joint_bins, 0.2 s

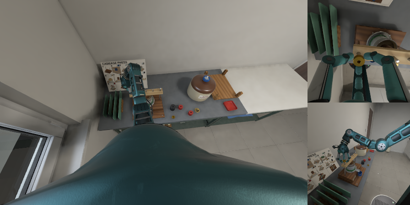R joints -6 39 70 34 -88 125, 606 119 252, 0 -1 -100, -39 -92 1, 32, tips 0 -24 152, 20 12 151, -22 13 152. Torso joints 835. Base. Camera 96 -8 913, 49 -6 -87, -11 -99 0

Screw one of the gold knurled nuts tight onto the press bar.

130 149 86 145 94 50 52 128 133 129 124 126 129 132 125 129 128 128 128 128
